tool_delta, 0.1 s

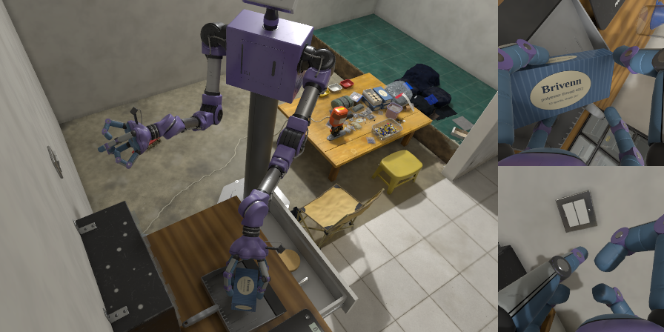R -484 993 925, -79 -10 -60, -37 86 34, 14, tips 0 0 179, 34 0 132, 0 34 132, -34 0 132. L 51 1217 509, -6 67 -74, 66 -52 -54, 116, tips 0 68 179, 67 0 179, -1 -68 179, -67 0 179. Camera 1443, 4 75 66, 100 -5 0

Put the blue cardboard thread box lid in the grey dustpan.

R500500500500500500501t500499500m500499500r500500500 L505494516500499500485t500500500i491492499m508511498r500500500
